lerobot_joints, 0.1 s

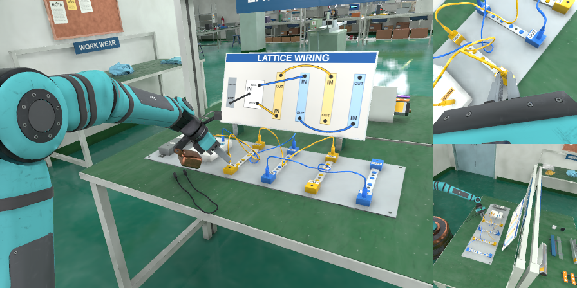R joints -4 12 100 -42 52 -101, 844 -57 62, 38 -50 -78, -79 -61 0, 11. Camera -28 -393 503, 85 36 -39, 35 -93 -9
{"j1.pos": -4.4, "j2.pos": 12.4, "j3.pos": 99.9, "j4.pos": -41.9, "j5.pos": 51.9, "j6.pos": -101.2, "grip.pos": 10}

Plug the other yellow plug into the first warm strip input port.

{"j1.pos": -4.5, "j2.pos": 12.6, "j3.pos": 100.6, "j4.pos": -43.0, "j5.pos": 51.3, "j6.pos": -100.1, "grip.pos": 0}
